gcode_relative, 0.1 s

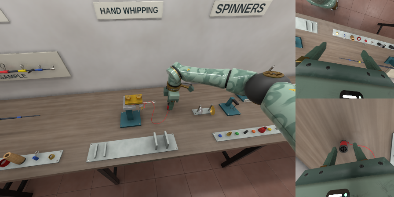R 586 -199 45, -1 0 -100, -99 14 1, 50. L 374 431 283, 0 0 -100, 0 100 0, 110. Base. Head -8 45. Camera 176 -11 524, 70 -10 -71, -14 -99 0

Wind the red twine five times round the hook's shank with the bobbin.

T1 G91 G1 X0.0 Y-0.3 Z-2.6 A-0.2 B0.1 C-12.0 S50.1
